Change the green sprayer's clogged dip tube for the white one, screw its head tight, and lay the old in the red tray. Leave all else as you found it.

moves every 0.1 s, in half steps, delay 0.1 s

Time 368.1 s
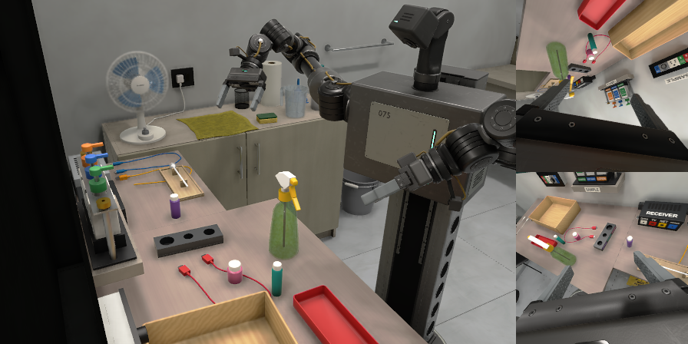C527 R481612568468565431413509549110e536590665 L555621446418557508461456419110e654580396

hold
R500496500 L500496500
R500484500e500484500 L500484500e500484500
R500468500e500468500 L500468500e500468500
R500456500e500456500 L500454500e500456500
R502446501e500452500 L502446501e502450501
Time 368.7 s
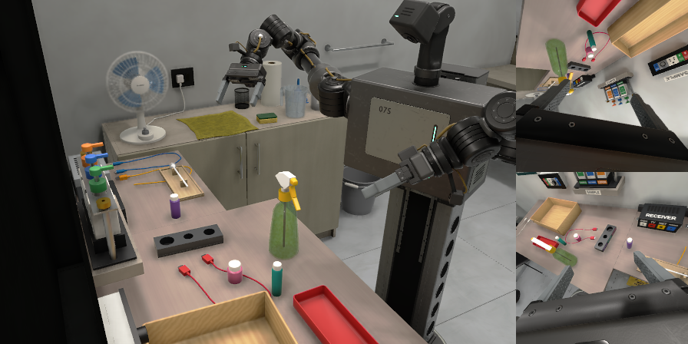C527 R481608568468565431413509549110e536587665 L555616446418557508461456419110e654577396

R500446500e500450500 L500446500e502448501
R500454500e500454500 L500454500e500454500
R500456500e500456500 L500458500e500458500
R500458500e500460500 L500460500e500460500
R500460500e500460500 L501460498e500460500
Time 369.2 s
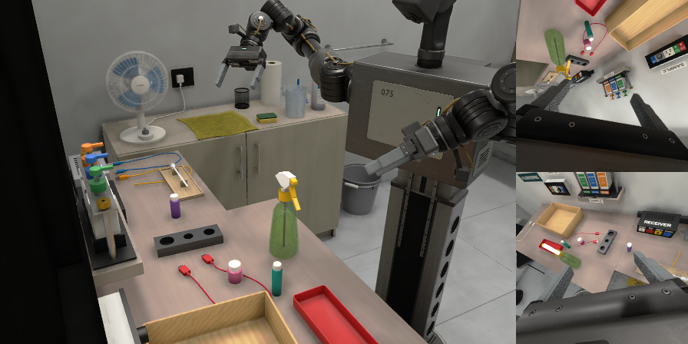C527 R481595568468565432413509549110e536574665 L555603446418557508461456419110e654564396

R501458498e500458500 L501458498e500458500
R501458498e500458500 L500458500e500458500
R500466500e500462500 L500466500e498464499
R500482500e501476503 L500482500e497476498
hold
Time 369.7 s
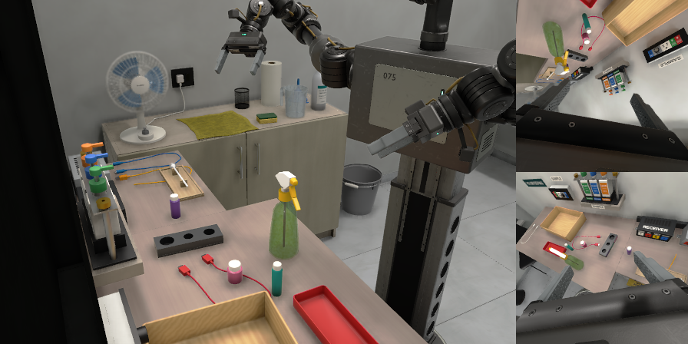C527 R481585568468565431413509549110e536564665 L555593446418557508461456419110e654554396

R500500500
hold
hold
hold
B495500495
B481500481
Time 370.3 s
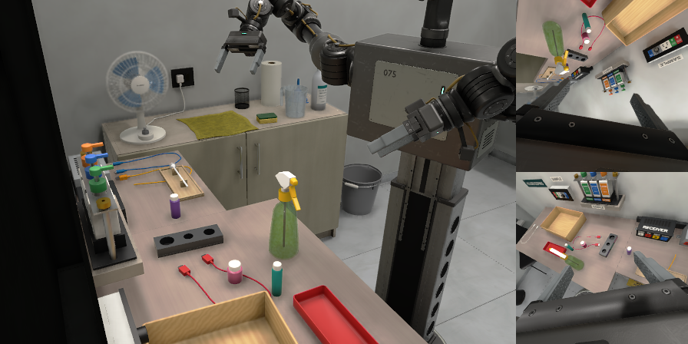C527 R481585568468565431413509549110e536563665 L555593446418557508461456419110e654552396

L502498504 B466501465
R510496514 B456502454
B456502455
L504496508 B465501466
B483500484
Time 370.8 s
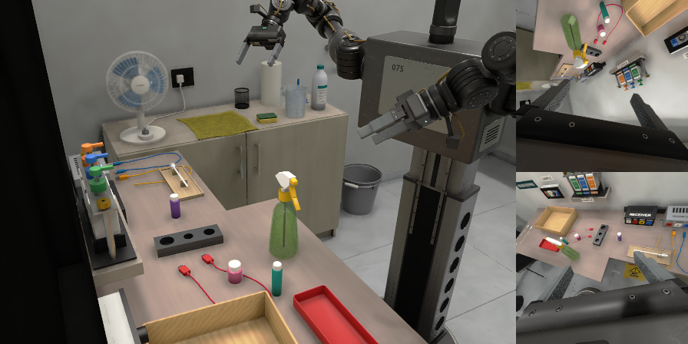C527 R498585597460565436420509559110e564563686 L556593467420557518452456424110e648552404

L488510478
L487508480
hold
hold
hold
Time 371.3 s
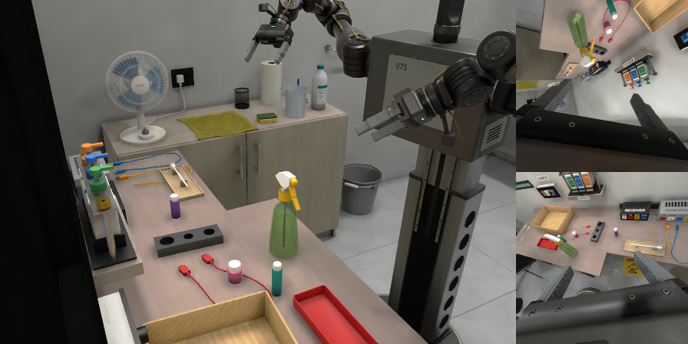C527 R501585600458566437422509562110e571563690 L555594469421557521449457425110e647552406

hold
hold
hold
hold
hold
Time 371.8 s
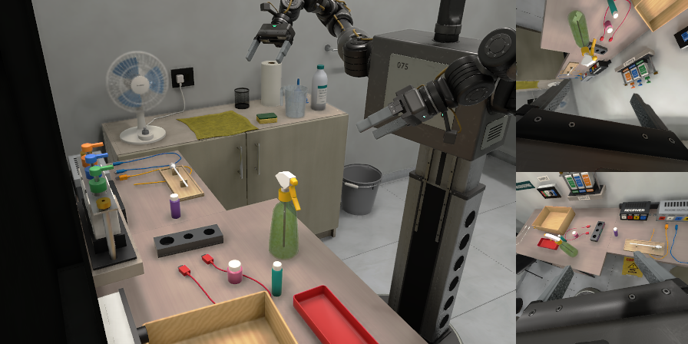C527 R502585602458565437422509562110e571563691 L556593471420557521450456425110e647552406

R498500489499498502476 L496504509498502496460
R489500466497496501500 L485512512494502491460
R473504435496494502500 L466524516489504481460
R462506413495492504500 L451532523486506474460
R459510399493490503500 L446538531484508470466
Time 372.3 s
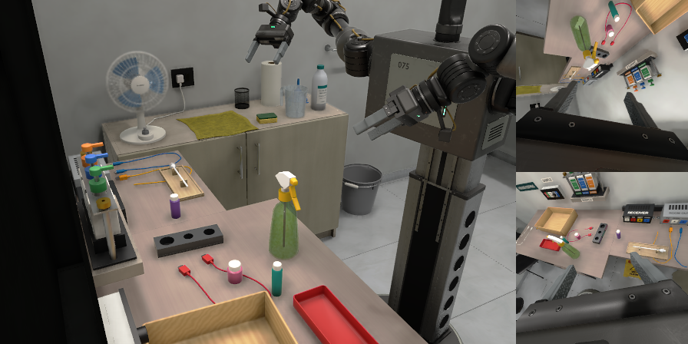C527 R500585595459564435420509560092e563562689 L554596473425563519445457428079e639549409

R465512393492490504500 L446540534482510469500
R470516392491488506500 L449538534483510467500
R475522388491488506500 L450538532483510467500
R480530389491486506500 L449538531483512467500
R483538391491486506500 L446538531486512467500
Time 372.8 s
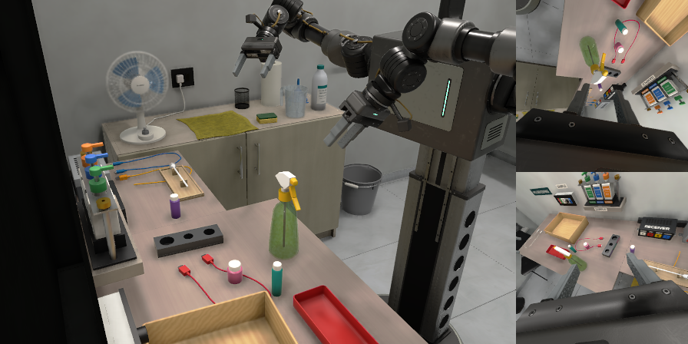C527 R491589568463558427414509551086e526568676 L540606482447584514428465440045e612542423

R488544394490486508500e397604394 L446538531486512467500e414488584
R498550398490486508500 L450536532488512468500
R510558404490486508500 L452534533488514468500
R520566411488484507500 L454534534488514468500e423494617
R525576418489484505500 L451534530489512469500e432490630
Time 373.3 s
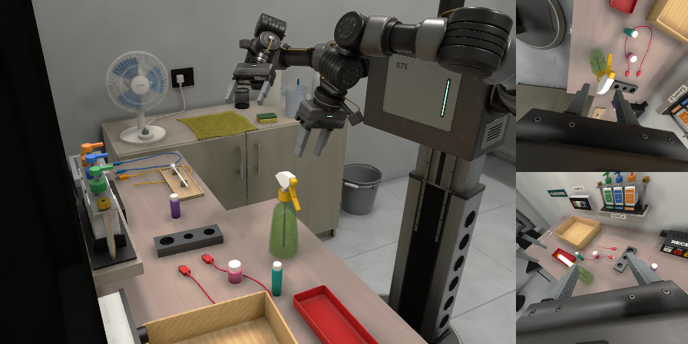C527 R489601541470550419408507538086e501594650 L526616490476597507414482453045e589541446

R527582429489486505500 L454528527490510472500
R536588438490486508500 L465522520493508478500
R543590445490486508500 L480512513496506488500
R552594453491486506500 L491504503
R558594459491486506500 L498500499498500499500
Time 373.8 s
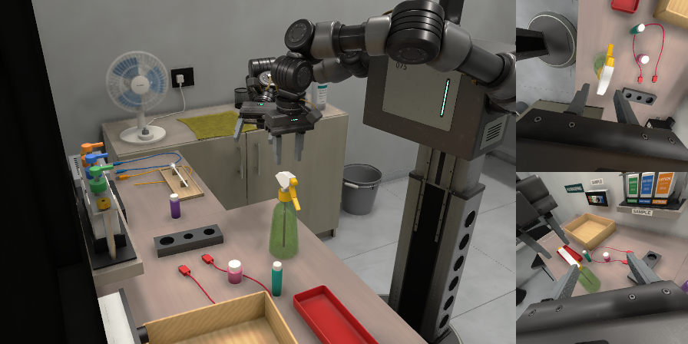C527 R496623522479541411403505525086e503620639 L516623497499600501408500462045e576542475

R559592469491486506500
R558594478491488506500
R556590487492490504500
R556582491495490504500
R548564493495492504500
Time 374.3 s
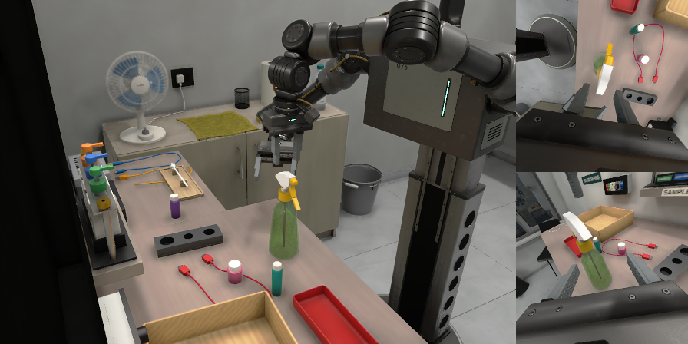C527 R511647515488533406401502514086e524647638 L516623497500600500408500462045e575542477

R529542495
R516522498499498502500
hold
hold
hold
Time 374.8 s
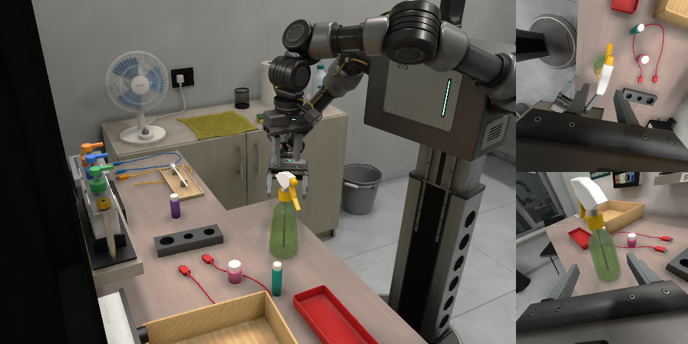C527 R518657514491531405400500510086e535655639 L516623497500600500408500462045e575542477

R499506487 L502510497
R497516472 L502522494
R495528449 L498530492
R492536432 L498532492
R492532425 L499530494
